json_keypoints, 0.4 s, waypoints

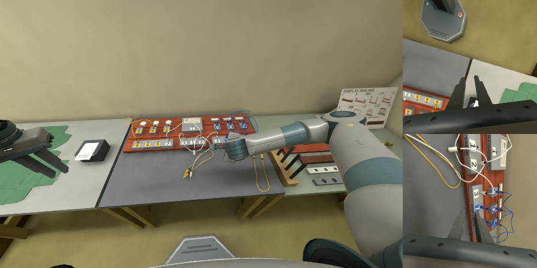R 579 -183 104, 64 -12 -76, 72 -24 65, 26. L 394 466 262, 0 0 -100, -42 91 0, 26. Base. Camera 134 -4 682, 69 -5 -73, -8 -100 0
{"right": {"points": [501.9, -169.0, 195.0, 562.7, -177.9, 89.4, 595.6, -189.1, 119.3]}, "left": {"points": [393.9, 466.4, 381.6, 384.8, 487.0, 261.5, 403.9, 445.6, 261.6]}, "base": [0.0, 0.0, 0.000]}

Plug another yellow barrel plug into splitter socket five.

{"right": {"points": [497.3, -235.8, 185.2, 562.0, -234.2, 81.6, 583.5, -267.4, 104.7]}, "left": {"points": [394.0, 466.1, 381.6, 384.9, 486.8, 261.5, 404.0, 445.4, 261.6]}, "base": [0.0, -0.1, 0.000]}
